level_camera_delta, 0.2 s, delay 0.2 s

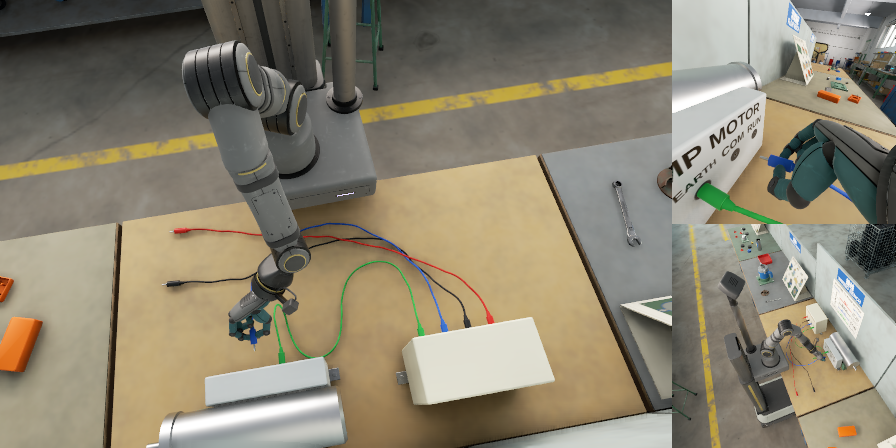R -194 839 126, 8 82 -56, -99 0 -14, 3, tips 14 27 90, 15 46 92, 5 38 52. Base. Camera 918, -3 91 41, 100 3 0

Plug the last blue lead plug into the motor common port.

R504522478500499500497t503514494i503486491m500500500 B500500500
